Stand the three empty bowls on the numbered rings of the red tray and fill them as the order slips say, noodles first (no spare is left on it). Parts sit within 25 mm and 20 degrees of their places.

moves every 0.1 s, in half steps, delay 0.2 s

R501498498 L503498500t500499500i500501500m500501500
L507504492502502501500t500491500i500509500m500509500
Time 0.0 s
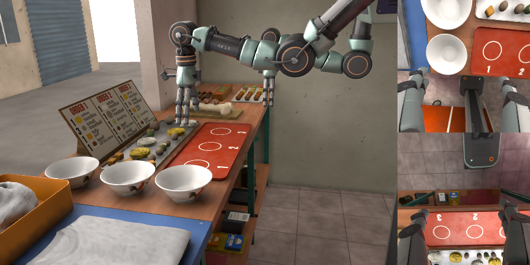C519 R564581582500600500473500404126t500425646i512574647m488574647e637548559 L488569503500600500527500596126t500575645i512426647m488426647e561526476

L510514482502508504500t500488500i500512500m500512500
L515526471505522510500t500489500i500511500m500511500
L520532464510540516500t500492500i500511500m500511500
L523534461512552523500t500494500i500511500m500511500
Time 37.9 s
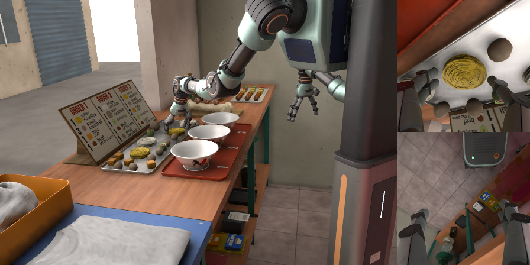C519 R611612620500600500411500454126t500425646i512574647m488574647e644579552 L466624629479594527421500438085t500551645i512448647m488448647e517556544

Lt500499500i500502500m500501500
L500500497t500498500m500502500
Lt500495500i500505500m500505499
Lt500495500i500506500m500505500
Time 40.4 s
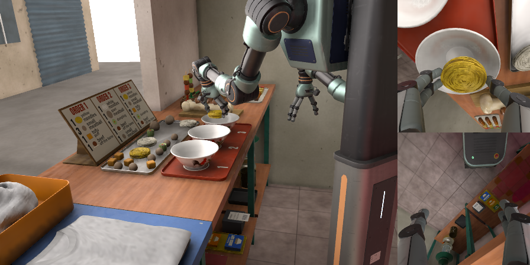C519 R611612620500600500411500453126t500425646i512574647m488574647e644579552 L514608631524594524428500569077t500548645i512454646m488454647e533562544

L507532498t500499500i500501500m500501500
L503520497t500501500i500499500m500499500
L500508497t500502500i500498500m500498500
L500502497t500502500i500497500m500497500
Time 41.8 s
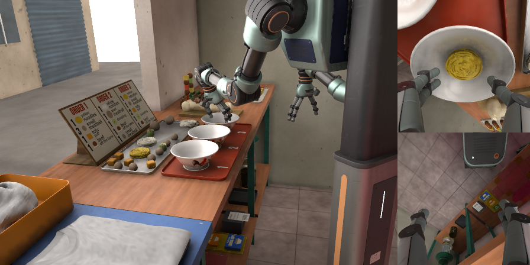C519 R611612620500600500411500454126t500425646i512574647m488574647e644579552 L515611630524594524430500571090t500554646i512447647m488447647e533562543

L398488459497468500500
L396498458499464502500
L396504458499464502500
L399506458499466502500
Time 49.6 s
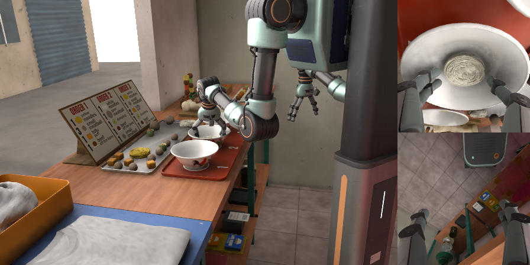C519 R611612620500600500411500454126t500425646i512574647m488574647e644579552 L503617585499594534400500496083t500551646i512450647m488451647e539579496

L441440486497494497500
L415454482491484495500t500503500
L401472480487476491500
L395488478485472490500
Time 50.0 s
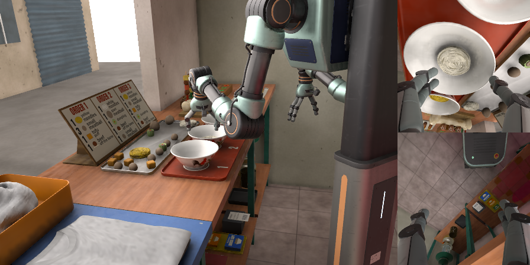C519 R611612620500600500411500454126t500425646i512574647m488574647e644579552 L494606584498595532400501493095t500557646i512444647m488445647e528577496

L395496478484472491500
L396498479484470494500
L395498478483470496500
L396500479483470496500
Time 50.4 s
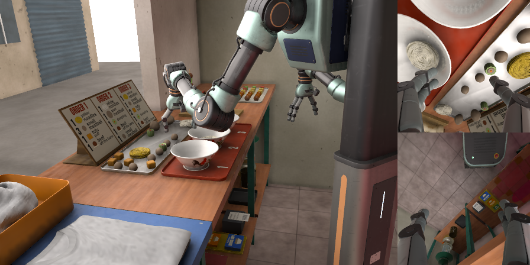C519 R610612620500600500411500454126t500425646i512574647m488574647e644579552 L471604579500598520404506472096t500557646i512444647m488444647e506569497

L396502479484470497500
L399508479483470498500
L404516480484472500500
L424526484489480501500
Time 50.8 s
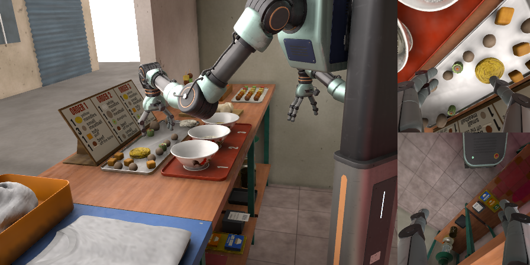C519 R611612620500600500411500453126t500425646i512574647m488574647e644579552 L448605575500600508413504450096t500557646i512444647m488444647e495560505

L447534488493486502500
L472532492
L488526495499498502500
L500514497
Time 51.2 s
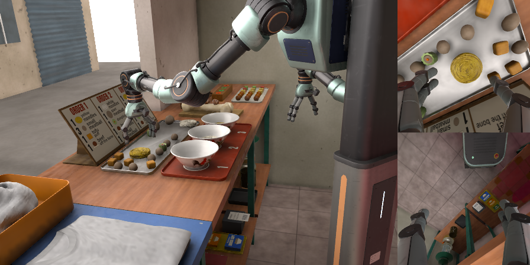C519 R610612620500600500411500453126t500425646i512574647m488574647e644579552 L433612572501600500421501438096t500557646i512444647m488444647e489553515

L503504500
hold
hold
L503510500
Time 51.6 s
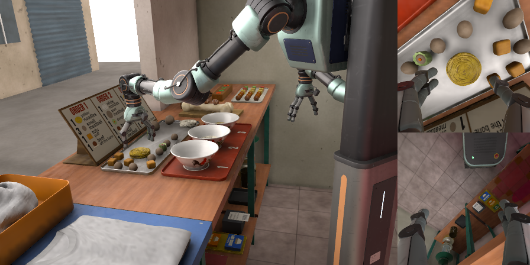C519 R611612620500600500411500453126t500425646i512574647m488574647e644579552 L432615571500600500421500438096t500557646i512444647m488444647e490552516

L503526500
L503536500
L501538498t500493500i500504500m500504500
L504532498t500486500i500512500m500512500
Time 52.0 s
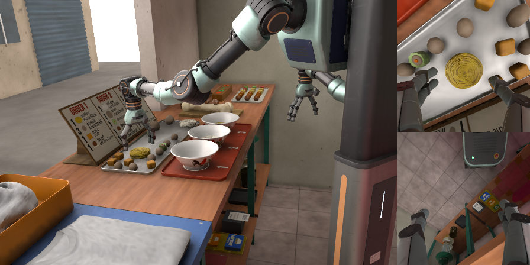C519 R611612620500600500411500454126t500425646i512574647m488574647e644579552 L432619571500600500421500438096t500557646i512444647m488444647e490552517

L504520498m500512500
L503508497t500496500i500510500m500505500
Lt500504500i500500501m500499500
Lt500501500i500501500m500501500
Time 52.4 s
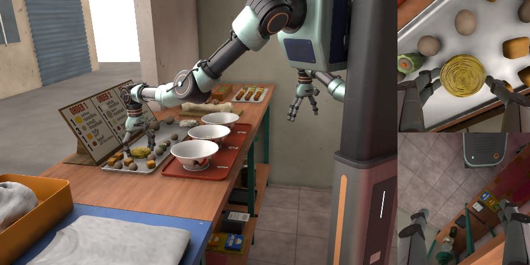C519 R611612620500600500411500454126t500425646i512574647m488574647e644579552 L432625572500600500421500438079t500548646i512451647m488452647e491552519

Lt500499500
Lt500495500i500505500m500505500
Lt500494500i500506500m500506500
hold
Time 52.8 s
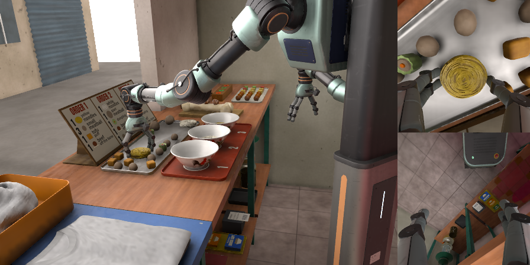C519 R610612620500600500411500454126t500425646i512574647m488574647e644579552 L432625571500600500421500438080t500550646i512452647m488452647e491552519

hold
L503480500t500494500i500505500
L505462497
L518438492
L533422483
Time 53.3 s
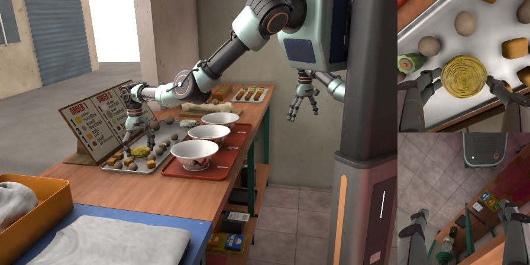C519 R610612620500600500411500454126t500425646i512574647m488574647e644579552 L432623571500600500421500438077t500549646i512454647m488454647e491553519

L553422472
L572436462
L587456454
L596468450
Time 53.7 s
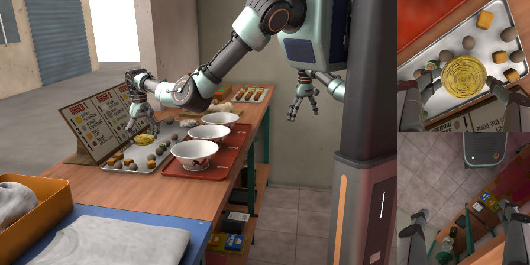C519 R610612620500600500411500453126t500425646i512574647m488574647e644579552 L440608567499600500421500438077t500548646i512454647m488454647e491556508

L600478449
L601482447
L599486446
L600490449
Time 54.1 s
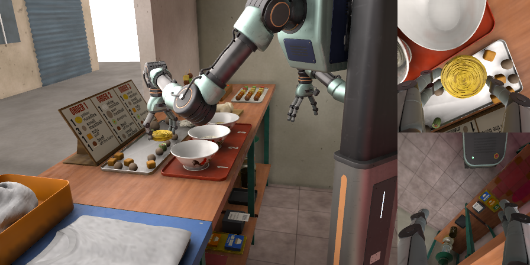C519 R610612620500600500411500454126t500425646i512574647m488574647e644579552 L460602557499600500421499438077t500548646i512454647m488454647e493559488

L594506452
L587522454
L568542464
L545552478
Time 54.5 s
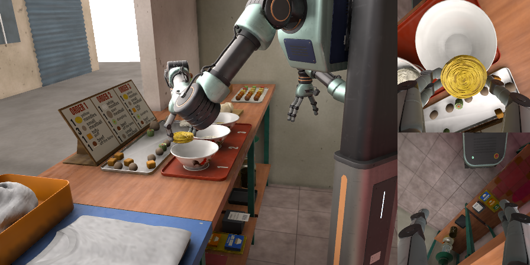C519 R611612620500600500411500454126t500425646i512574647m488574647e644579552 L480603546499600500421500438077t500548646i512454647m488455647e495555470

L527556487498500499500
L514548493t500496500i500504500
L508534497t500499500i500501500m500501500
L504522498t500501500i500499500m500499500
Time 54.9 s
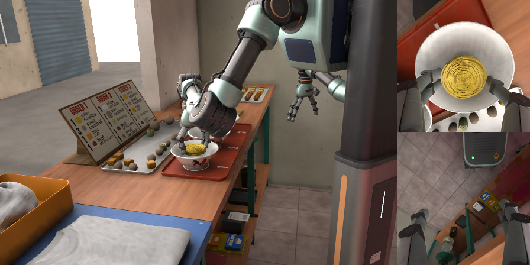C519 R611612620500600500411500454126t500425646i512574647m488574647e644579553 L488614541500600500421500438077t500548646i512454647m488455647e504560464

L501508498t500502500i500498500m500498500
Lt500502500i500497500m500497500
hold
Lm500497500
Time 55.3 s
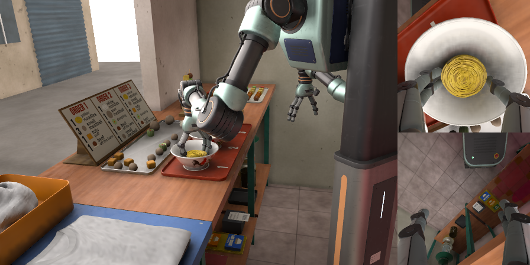C519 R611612620500600500411500453126t500425646i512574647m488574647e644579552 L489618541500600500421500438080t500550646i512452647m488453647e509563464

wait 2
L501484498
L496466499500498500500t500495500i500504500m500504500
L477444502500494500500t500487500i500512500m500512500
L458434503499484502500m500512500
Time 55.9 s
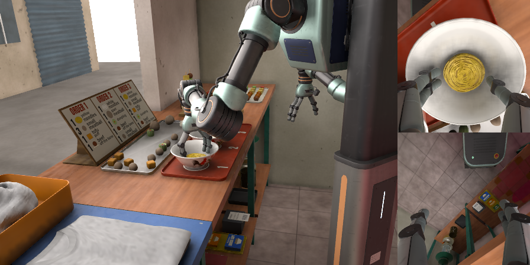C519 R611612620500600500411500453126t500425646i512574647m488574647e644579552 L489617541500600500421500438083t500551646i512451647m488450647e508562464

L441446504497464503500i500512500m500512500
L431464507497446503500t500494500i500511500m500511500
L430480508496436505500i500505500m500505500
L434490506495434506500t500495500i500505500m500505500
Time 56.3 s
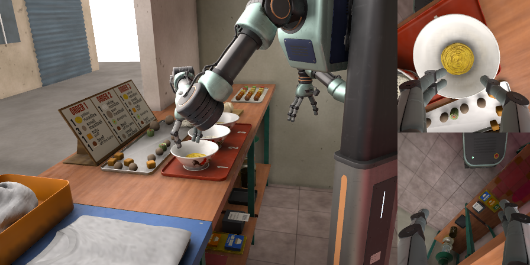C519 R611612620500600500411500454126t500425646i512574647m488574647e644579552 L480605542499600499430498428060t500539646i512462647m488462647e495553465

L434496506496432507500t500495500
L431500507498434509500t500496499i500504499m500503499
L433500508498434509500t500490497i500508498m500508498
L434500506498434509500t500499500i500500499m500501500
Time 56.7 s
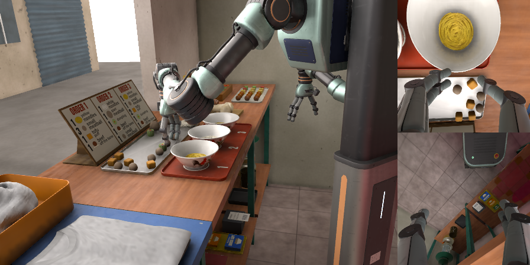C519 R611612620500600500411500453126t500425646i512574647m488574647e644579552 L465603544497600495473494404047t500533646i512469647m488469647e490551471

L431500507499434510500t500501501i500498501
L434502506499434510500m500497501
L431502507498434511500
L431506507500434513500
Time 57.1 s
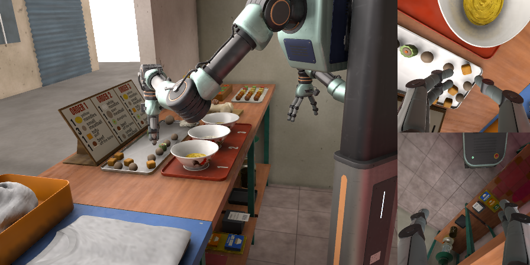C519 R610612620500600500411500453126t500425646i512574647m488574647e644579552 L450604545495599491521492403040t500529645i512472646m488472646e489553480

L437510506500436513500
L439516506501440511500
L448526505501452511500
L459534504501466508500
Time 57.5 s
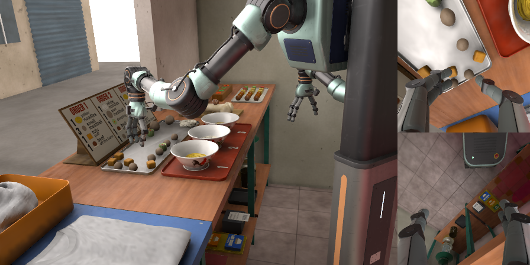C519 R610612620500600500411500453126t500425646i512574647m488574647e644579552 L435605547493599487565495425042t500530646i512471647m488471647e487554491

L476532503500480506500
L492524501
L500512497
hold
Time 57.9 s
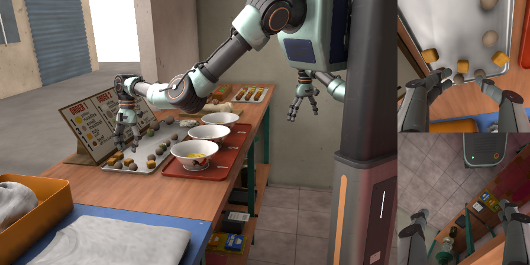C519 R610612620500600500411500453126t500425646i512574647m488574647e644579552 L426612548492599485584499445042t500530646i512471647m488471647e487553500

hold
hold
hold
hold
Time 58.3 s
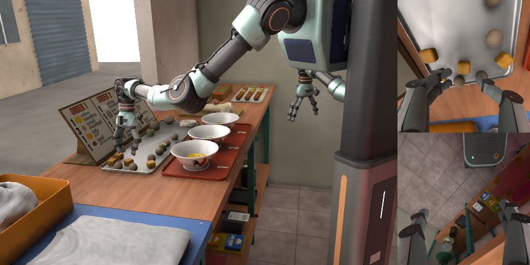C519 R610612620500600500411500454126t500425646i512574647m488574647e644579552 L425614548491599485584499445042t500530646i512471647m488471647e487554501

L503496503
hold
L503496500
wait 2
L504510498499504502500
L504526498499508502500
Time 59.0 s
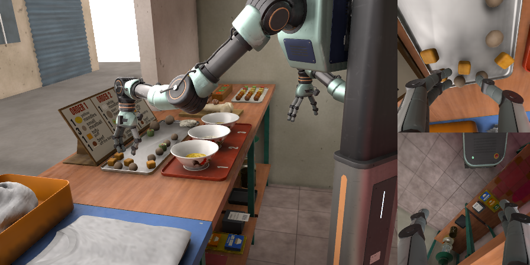C519 R610612620500600500411500454126t500425646i512574647m488574647e644579552 L425614548491599485584499445042t500530646i512471647m488471647e488554501

L504538498500508500500
L501540498t500496500i500505500m500504500
L501530498t500488500i500512500m500512500
L503518500t500498500i500502500m500502500
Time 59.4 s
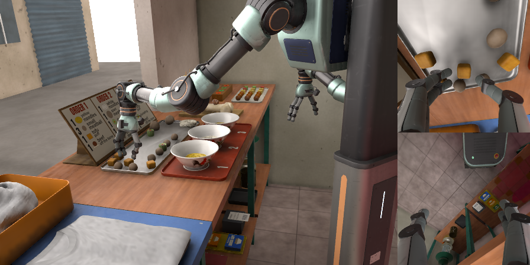C519 R611612620500600500411500454126t500425646i512574647m488574647e644579552 L425619548490598485581499442042t500530646i512471647m488471647e489555502

L503508500t500495499i500504499m500504499
Lt500495498i500504498m500504499
Li500505499
hold
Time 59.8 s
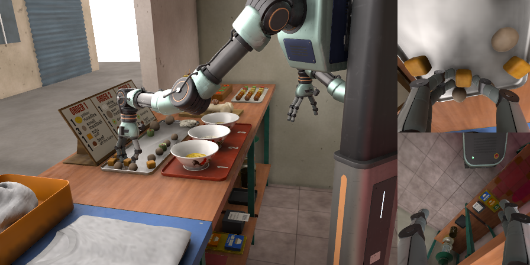C519 R610612620500600500411500454126t500425646i512574647m488574647e644579552 L425625548490598485581499441030t500524646i512477647m488477646e490556504

hold
L504480498
L508460497
L525436492502494501500
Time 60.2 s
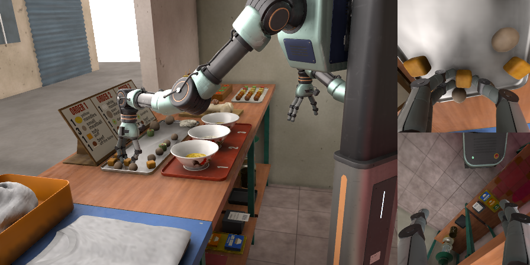C519 R610612620500600500411500454126t500425646i512574647m488574647e644579552 L425625548490598486581499441026t500522645i512479646m488479646e490556504

L544426488502488501500
L568428482501474498500
L589442479501460498500
L603458475501452498500
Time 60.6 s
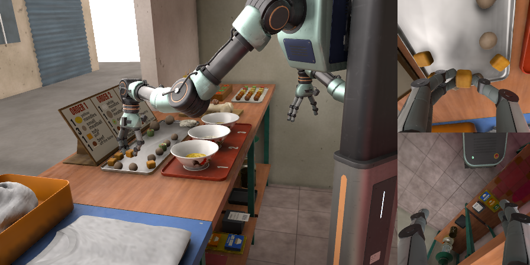C519 R610612620500600500411500453126t500425646i512574647m488574647e644579552 L430613547490598486583501445026t500522645i512479646m488479646e489555495

L607472474501452498500
L609476475500450497500
L609478475500450497500
L610480473500450497500
